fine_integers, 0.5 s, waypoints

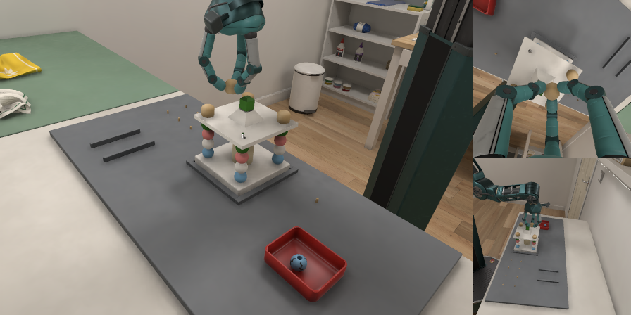R 432 264 208, 1 0 -100, 66 -75 1, 21, tips 0 -20 151, 16 9 151, -16 9 151. Base. Camera 425 835 429, -1 -83 -56, -100 -2 5
43198,26369,20829,29369,11013,60,2103,0,-1958,15083,1577,910,15079,-1615,933,15055,0,0,0

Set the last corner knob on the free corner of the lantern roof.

40794,32531,19404,27293,15519,-83,586,0,-1312,14768,561,401,14565,-686,415,14558,12,-2,1
